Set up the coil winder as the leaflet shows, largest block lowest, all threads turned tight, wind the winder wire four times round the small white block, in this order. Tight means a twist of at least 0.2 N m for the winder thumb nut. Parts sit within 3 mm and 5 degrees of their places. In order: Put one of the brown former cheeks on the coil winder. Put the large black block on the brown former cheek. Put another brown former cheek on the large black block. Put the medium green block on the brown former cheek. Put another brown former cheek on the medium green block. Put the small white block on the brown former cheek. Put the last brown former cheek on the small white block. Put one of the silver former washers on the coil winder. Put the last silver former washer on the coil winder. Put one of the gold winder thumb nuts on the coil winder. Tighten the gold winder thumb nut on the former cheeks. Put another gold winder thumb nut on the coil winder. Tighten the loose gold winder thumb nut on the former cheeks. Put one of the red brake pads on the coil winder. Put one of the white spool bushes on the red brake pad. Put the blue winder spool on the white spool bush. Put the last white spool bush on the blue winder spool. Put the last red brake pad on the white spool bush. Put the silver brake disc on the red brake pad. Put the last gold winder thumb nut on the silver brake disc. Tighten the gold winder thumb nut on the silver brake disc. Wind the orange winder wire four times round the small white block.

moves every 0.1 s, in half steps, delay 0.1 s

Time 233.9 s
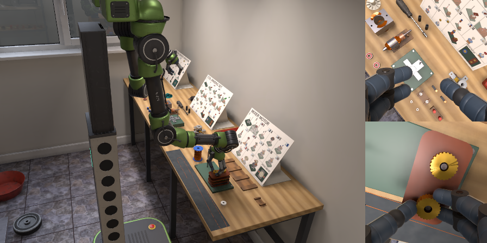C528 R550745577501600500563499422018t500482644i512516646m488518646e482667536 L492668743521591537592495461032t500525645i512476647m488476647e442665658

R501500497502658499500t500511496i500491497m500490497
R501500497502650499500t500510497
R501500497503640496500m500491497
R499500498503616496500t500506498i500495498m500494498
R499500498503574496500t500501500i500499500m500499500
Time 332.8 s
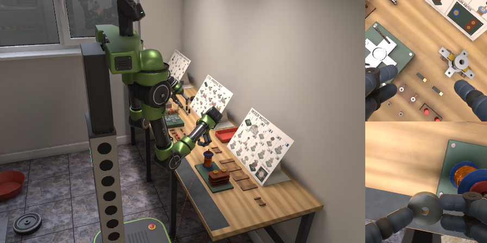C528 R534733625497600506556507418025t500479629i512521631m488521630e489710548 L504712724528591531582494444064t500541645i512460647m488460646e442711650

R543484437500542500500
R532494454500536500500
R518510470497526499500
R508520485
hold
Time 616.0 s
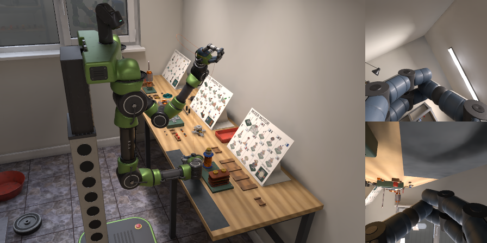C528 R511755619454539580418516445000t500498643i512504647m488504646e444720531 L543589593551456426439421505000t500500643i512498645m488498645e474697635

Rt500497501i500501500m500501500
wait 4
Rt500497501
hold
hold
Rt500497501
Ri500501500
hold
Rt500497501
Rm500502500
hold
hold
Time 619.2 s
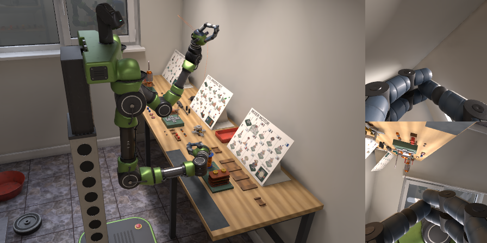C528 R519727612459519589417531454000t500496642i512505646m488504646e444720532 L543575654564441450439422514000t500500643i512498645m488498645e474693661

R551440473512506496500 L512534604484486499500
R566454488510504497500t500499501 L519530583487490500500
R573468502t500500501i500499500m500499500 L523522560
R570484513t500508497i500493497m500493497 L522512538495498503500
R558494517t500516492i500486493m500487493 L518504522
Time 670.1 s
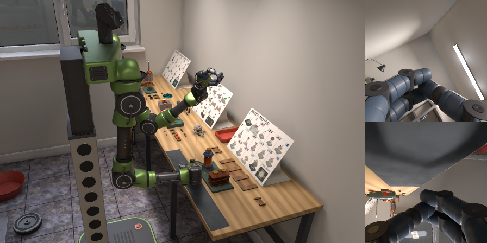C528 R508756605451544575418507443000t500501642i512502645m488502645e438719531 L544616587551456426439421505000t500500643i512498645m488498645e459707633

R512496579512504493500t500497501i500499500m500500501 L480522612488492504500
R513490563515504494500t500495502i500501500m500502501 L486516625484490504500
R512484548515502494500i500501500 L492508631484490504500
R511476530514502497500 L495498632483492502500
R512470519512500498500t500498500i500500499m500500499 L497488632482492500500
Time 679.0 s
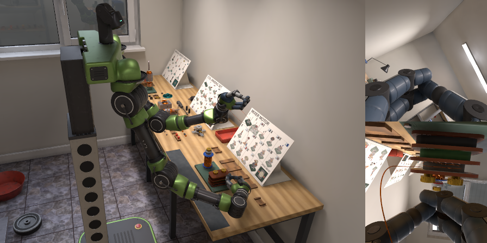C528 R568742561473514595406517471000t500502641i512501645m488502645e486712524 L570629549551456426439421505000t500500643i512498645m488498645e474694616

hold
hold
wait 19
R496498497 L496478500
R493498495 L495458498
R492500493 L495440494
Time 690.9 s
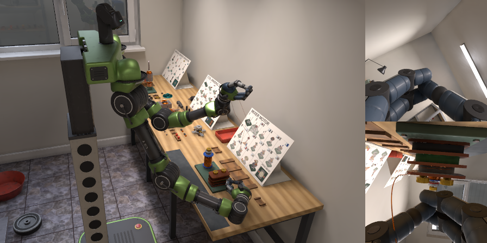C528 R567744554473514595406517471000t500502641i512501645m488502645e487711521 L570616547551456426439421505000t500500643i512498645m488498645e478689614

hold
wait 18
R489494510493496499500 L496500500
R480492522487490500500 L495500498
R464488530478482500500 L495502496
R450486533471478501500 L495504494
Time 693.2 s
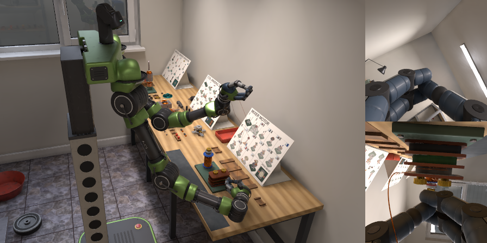C528 R566743555470518594407516468000t500502641i512501645m488502645e487711522 L570616546551456426439421505000t500500643i512498645m488498645e477689614

R436488525469474501500 L495506491
R427490516469474501500 L495506491
R422496502473474501500 L495508491
R419500493478474500500 L495510494
R421508487480474501500 L492512497
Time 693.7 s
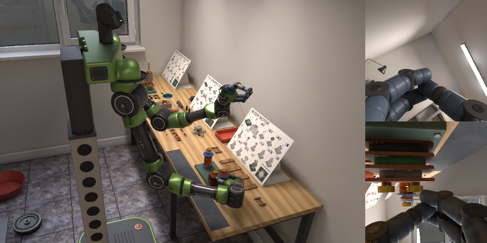C528 R553742559455536582414507450000t500502641i512501645m488502645e480715526 L570617544551456426439421505000t500500643i512498645m488498645e477689613

R422514485483476502500 L491516500
R425520483483478502500 L490520503
R425526483484478504500 L489524506
R429534485487480505500 L489530508
R431540489489480508500 L488536511
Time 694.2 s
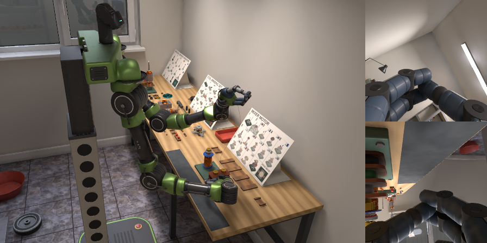C528 R537746555443544569423499436000t500502641i512501645m488502645e472717528 L569622544551456426439421505000t500500643i512498645m488498645e476691613

R435548491489484510500 L490546516
R439550496488488511500 L491550521
R447548498489494508500 L491550523
R457540500490498507500 L492544520
R471526501 L494528514
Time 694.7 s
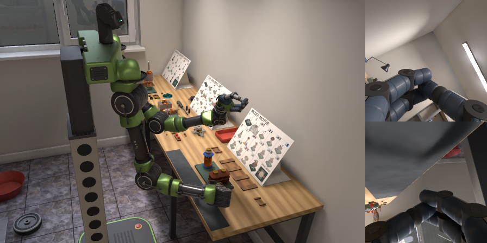C528 R525756553434545560429489430000t500502641i512501645m488502645e467718529 L568631548551456426439421505000t500500643i512498645m488498645e472695616

R485514501496500502500 L495516507
R494504501
hold
hold
hold
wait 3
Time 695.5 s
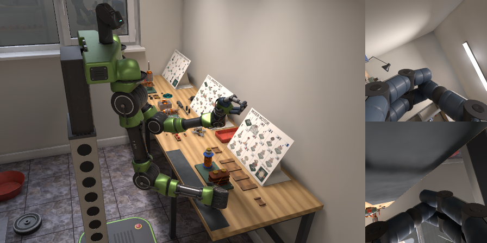C528 R523758553433545559429486431000t500502641i512501645m488502645e464719530 L567634549551456426439421505000t500500643i512498645m488498645e471696617

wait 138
R489498501 L498494505
R479496502502504499500 L499490512
R465496507504506498500 L497484520
R458494511503508496500 L492482524
R458494515503508496500 L488482524
R465494516 L485482524
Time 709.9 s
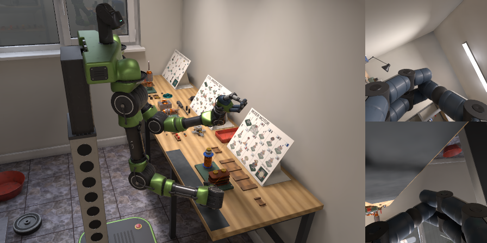C528 R518758555435546561427488432000t500502641i512501645m488502645e459719531 L567632551551456426439421505000t500500643i512498645m488498645e471696618

R477496512502504499500
hold
hold
L496498502
hold
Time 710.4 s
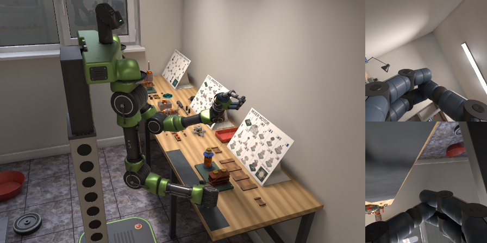C528 R514757556437545563426489434000t500502641i512501645m488502645e454720532 L566631554551456426439421505000t500500643i512498645m488498645e470697619

hold
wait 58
R488496515501504497500 L490488512
R480496531504508495500 L483478523
R472496553506514495500 L473466539
R471496569507516492500 L464460553
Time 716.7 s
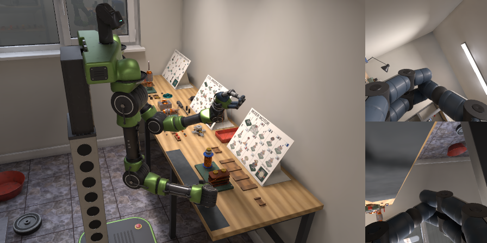C528 R513757558438546564425490435000t500502641i512501645m488502645e451720533 L565629555551456426439421505000t500500643i512498645m488498645e470698619

R473500582507516492500 L459458564
R478502586507514492500 L457460572
R480504587507508492500 L453470579
R481504589507504492500 L452478584
R484502590507502492500 L449488579
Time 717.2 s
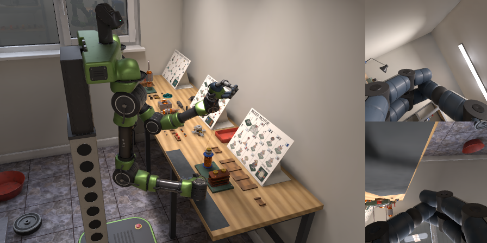C528 R509758574447546572419497442000t500502641i512501645m488502645e439719535 L558622567551456426439421505000t500500643i512498645m488498645e466702625

R487498591507502492500 L447492571
R491494591507502492500 L448494556
R495492589507502492500t500514492m500486492 L450496547
R499492589506502495500t500508495i500490495m500491495 L453498540
R504492588506502495500t500502499i500495498m500496498 L459504542
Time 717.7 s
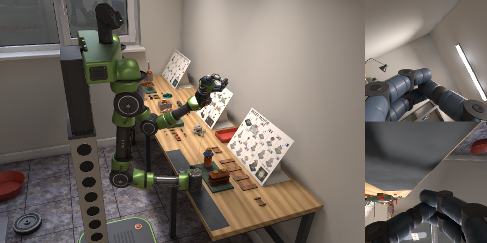C528 R507757592450545574418504442000t500502641i512501645m488502645e436719532 L548620581551456426439421505000t500500643i512498645m488498645e459707631

R506492589506502495500t500496501i500500501m500501500 L462508549
R509492590506502495500t500495502i500501501m500502501 L466514561
R512494587511502494500i500501500 L473520582494496501500
R513496581512504493500 L480524603490494503500
R514492565515504494500 L487520622486490503500
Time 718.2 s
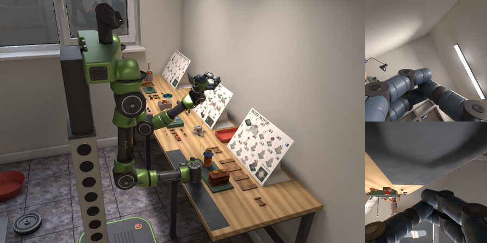C528 R509756610452544576418509443000t500499642i512503647m488504646e440719531 L541623591552456426439421505000t500500643i512498645m488498645e453711635

R513484550515502494500i500501500 L492510631484490504500
R514476531514502497500t500496501m500501500 L496498635483490502500
R514466518514500497500 L500488633483488502500
R513458507513500500500 L503478634484488499500
R511450499515500499500 L503472631484486499500
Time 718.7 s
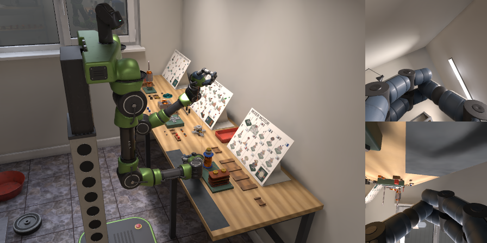C528 R512753620454537581418517446000t500498642i512504646m488504646e445720532 L541624618557450435441420509000t500500643i512498645m488498645e447713642

R512440496515502499500 L505466631484486499500
R512430493517502498500 L505462626485486501500
R511422492519502497500m500502501 L506460610485486501500
R512416489519504497500i500502501 L508464593486486503500
R516416483519504497500 L511468569488486502500
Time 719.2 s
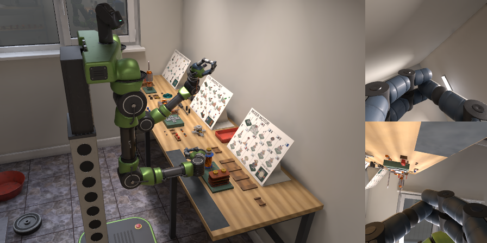C528 R515741620455529585418524449000t500498642i512503646m488504646e445720532 L542618644563444446440421512000t500500643i512498645m488498645e449711650

R520418474519504497500t500496501 L514470549489486501500
R525426462517504498500 L519474533491490500500
R532432454516506496500 L525478521496492500500
R543440453514506497500i500501500 L525480514497496499500
R552448457514506497500m500501500 L523482510499496498500
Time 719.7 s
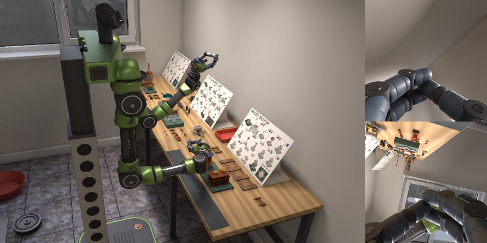C528 R520725614459519589417532455000t500496642i512505647m488505647e445720532 L546613655567441456440421514000t500500643i512498645m488498645e453709653

R564462475t500503499i500497498m500498498 L517484507
R571474492t500511495i500491495m500490495 L508486507
R568486509t500518489i500485491m500484491 L501488506
R558492517t500512494i500489495m500489495
R537496514t500515492i500486493m500486493 L495494503
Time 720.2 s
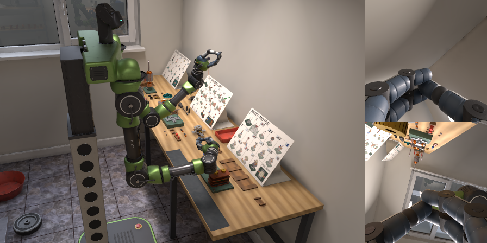C528 R532717609461514591416535459000t500499641i512503645m488503645e454720535 L550610656568440458439422513000t500500643i512498645m488498645e457707654

Ri500486493
R504498503500502500500t500515493m500486493
Ri500486493 Lt500486491i500513493m500513493
L497498499t500491495i500508496m500508496
Rt500514492i500485492 Lt500496498i500504498m500504498
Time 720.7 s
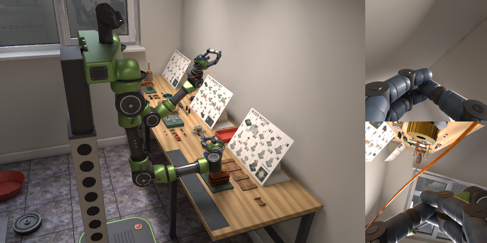C528 R537717611462514591416535459000t500501641i512502645m488502645e459719536 L550609657568440457439422513000t500500643i512498645m488498645e457707654

Rt500514492m500485492 Lt500502500i500499500m500499500
R499500498t500515492i500484492 Lt500503501i500498501m500498501
L499498498m500499500
Li500499500
R499500498
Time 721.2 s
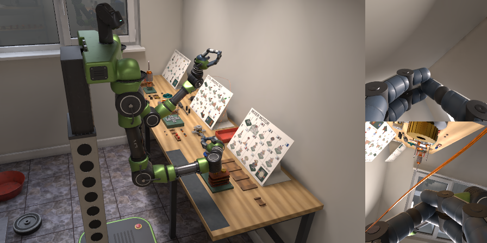C528 R537717611462514591416535459000t500502641i512502645m488502645e459719536 L550609657568440457439422513000t500503644i512495646m488496646e457707654

hold
Lt500501500
hold
hold
Lm500499500
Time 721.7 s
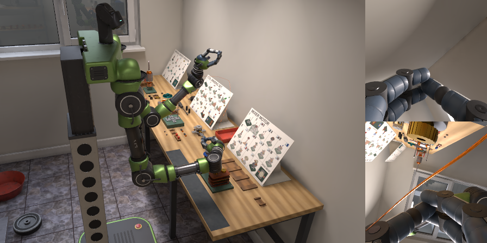C528 R537717611462514591416535459000t500502641i512502646m488502645e459719536 L550609657568440457439422513000t500503643i512495646m488496646e457707654

hold
hold
hold
hold
hold
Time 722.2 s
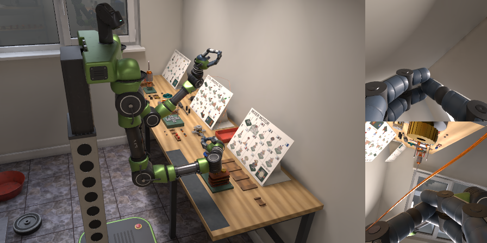C528 R537717611462514591416535459000t500502641i512502646m488502645e459719536 L550609657568440457439422513000t500503643i512495646m488495646e457707654

hold
hold
hold
hold
hold
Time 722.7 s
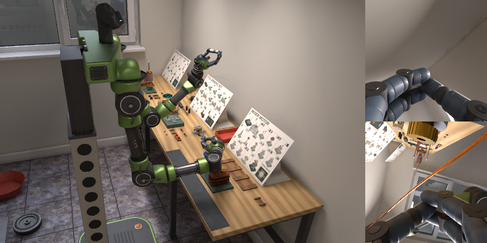C528 R537717611462514591416535459000t500502641i512502646m488502645e459719536 L550609657568440457439422513000t500503643i512495646m488495646e457707654

hold
hold
hold
hold
hold
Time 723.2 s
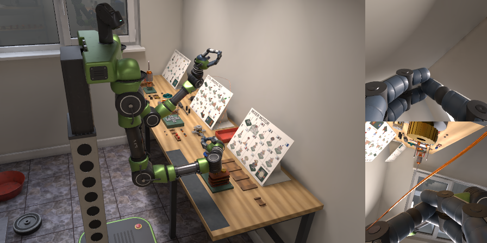C528 R537717611462514591416535459000t500502641i512502646m488502645e459719536 L550609657568440457439422513000t500503643i512495646m488495646e457707654

hold
hold
hold
hold
hold
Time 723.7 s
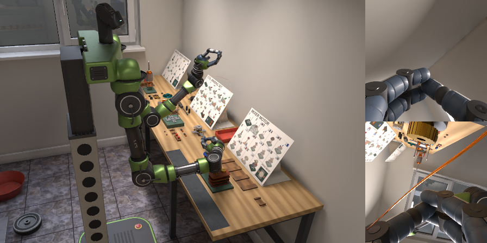C528 R537717611462514591416535459000t500502641i512502646m488502645e459719536 L550609657568440457439422513000t500503643i512495646m488495646e457707654

hold
hold
hold
hold
hold
hold
hold
hold
hold
hold
hold
hold
hold
hold
hold
hold
hold
hold
hold
hold
hold
hold
hold
hold
hold
hold
Lm500500501
hold
hold
hold
hold
hold
hold
hold
hold
hold
hold
Li500501500
hold
hold
hold
hold
Lm500500499
Li500499500
hold
hold
hold
hold
hold
hold
hold
hold
Li500501500
hold
hold
hold
hold
hold
hold
hold
hold
hold
hold
hold
hold
Li500499500
hold
hold
Li500501500
Li500501500
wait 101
R499500480494498501500
R499502460486496503500
R501504436480494504500
R503506428478494505500
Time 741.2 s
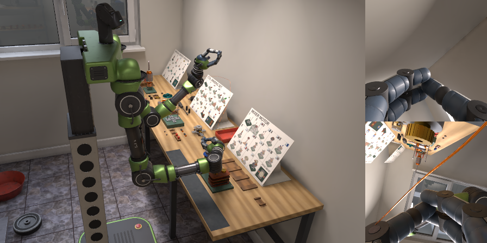C528 R538717609461516591416534458000t500502641i512502646m488502645e459719535 L550609657568440457439422513000t500504643i512496646m488496645e457707654

R502506443482496505500
R500504466
Rt500510495i500488494m500488495 L497500499
R498500496t500504498i500493497m500493497
Rt500499501i500497499m500498499
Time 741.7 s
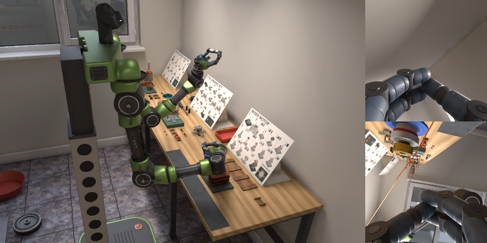C528 R538719599459525588416526453000t500502642i512502646m488503646e460719535 L550609657568440457439422513000t500504643i512496646m488496645e457707654

Rt500494502i500501500m500501500
Rm500501500
Rt500496501
Rt500498501 L497498499
Rt500498501
hold
hold
hold
hold
hold
Rt500497501
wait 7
Rt500497501i500501500
Rm500501500
hold
hold
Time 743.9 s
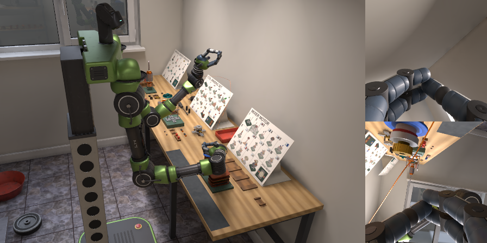C528 R538719599458525587416526453000t500497642i512505646m488505646e461719535 L550609657568440457439422513000t500504643i512496646m488496645e457707654

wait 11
Rm500499500
Ri500499500
Rt500499501 Lm500501500
hold
hold
hold
hold
hold
R501502488495500496500t500497501i500501500m500501500
R503506476490500489500t500487502i500511501m500511501
R505510459483502484500t500477502i500518500m500518500
R509514448478504480500t500476501i500523500m500523500
R510518438474504475500i500517500m500517500
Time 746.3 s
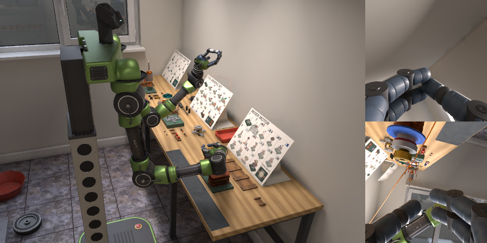C528 R539720595460532586417528451018t500481645i512516647m488516647e461719534 L550609657568440457439422513000t500504643i512496646m488496646e457707654

R512522433471504475500t500493500i500510500m500510500
R514524432467502476500m500503500
R517526433466502482500i500501500
R518524436465500485500i500499500
R517524442468500487500
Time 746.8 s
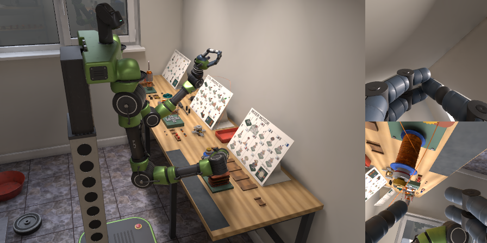C528 R542726581469555578421530447041t500470645i512529647m488528647e461719533 L550609657568440457439422513000t500504643i512496646m488496646e457707654

R512518453474500489500
R506514465480500492500
R502508478
R501504488
hold
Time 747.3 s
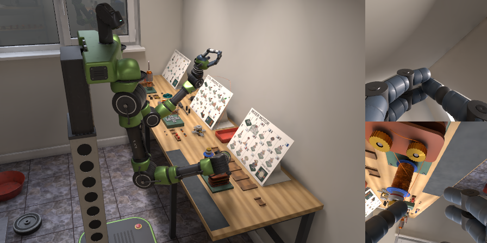C528 R544729573473568568422526443041t500470645i512528647m488528647e463719532 L550609657568440457439422513000t500504643i512496646m488496646e457707654

hold
Lm500500501
Lm500499500
Lm500499500
Lm500500499
hold
hold
hold
hold
hold
hold
hold
hold
hold
hold
hold
hold
hold
hold
hold
hold
hold
hold
Lm500501500
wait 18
Li500501500
hold
hold
hold
hold
hold
hold
hold
hold
hold
R488506499496500497500
R478516498494500497500
R469526496491502496500
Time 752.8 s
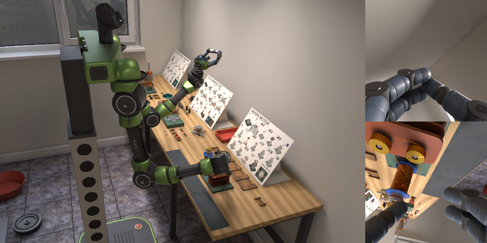C528 R544730573473569567422526443041t500470645i512528647m488528647e463719532 L550609657568440457439422513000t500504643i512496646m488496646e457707654

R466528495488502495500
R468526494488502495500
R470522495491502496500
R480514497
R490508498497500499500
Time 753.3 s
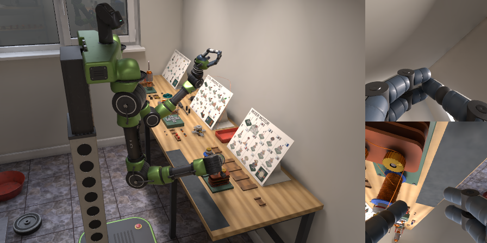C528 R538735572476574563422524442041t500470645i512528647m488528647e455720533 L550609657568440457439422513000t500504643i512496646m488496646e457707654

hold
hold
hold
hold
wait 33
R503494489503500501500 L500486478502502499500
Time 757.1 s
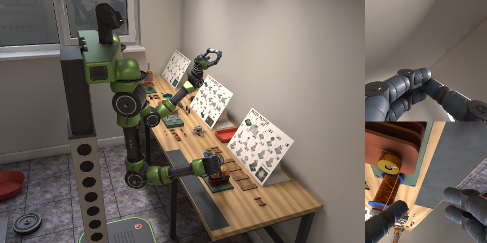C528 R538736572476575562422524442041t500470645i512528647m488528647e454720533 L550609657568440457439422513000t500504643i512496646m488496646e457707654

R511490478504502503500 L503472453504504500500
R520484465506502503500 L505456423508508498500
R526482455509502504500 L508446403511510499500
R530480450509502504500 L508440390512510498500
R531480452509500504500 L508440385513510500500
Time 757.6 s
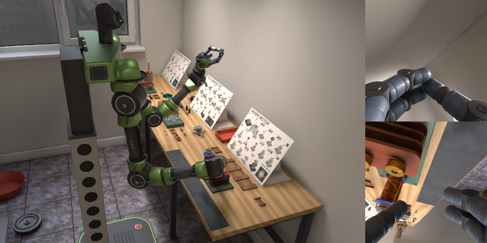C528 R541734566475572565421524443041t500470645i512528647m488528647e457720533 L551603645565442452439422512000t500504643i512496646m488496646e461705652

R530480455509500504500 L507444384513510500500
R531480459510500506500 L506446382513512500500
R531484464508502507500 L507450379512512498500
R531486468505502506500 L507454376511510499500
R530488471505502506500 L507460376511510499500
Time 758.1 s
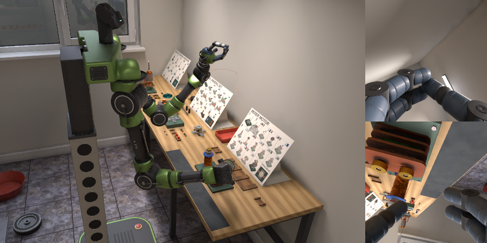C528 R548730558473566570420525445041t500470645i512528647m488528647e466718530 L554592620561446442439421510000t500504643i512496646m488496646e470699645

R527488474504500507500 L507462376511510499500
R526488480505500506500 L509468375511510499500
R523490483504500507500 L509470375511510499500
R522492486505502504500 L510474373511510499500
R519494490503502505500 L511478375511508499500
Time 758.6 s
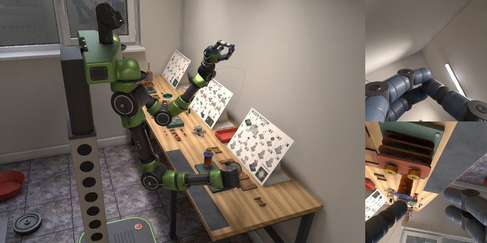C528 R553728553470562572419523447041t500470645i512528647m488528647e474716527 L556585594557450434439421508000t500504643i512496646m488496646e478693634

R516494492503500505500 L513480374509508500500
R514496493503500505500 L515482374508506498500
R512496493 L520484374
R512496496502500504500 L522486373504502500500
R508496498 L524488374504502500500
